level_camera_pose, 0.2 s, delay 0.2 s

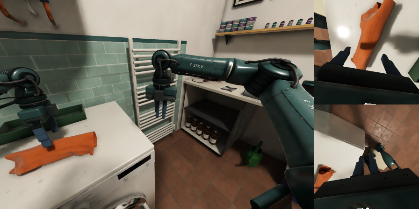R 14 244 360, -2 100 -10, 97 -1 -26, 16. L -391 286 287, 8 99 -13, -52 15 84, 92. Base. Camera 385, 0 47 88, 100 0 0
R504561340498600490597499474016 L402572322508599487448515584092 B500500500

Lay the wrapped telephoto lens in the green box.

L395571314509599488442515580092 B499501461
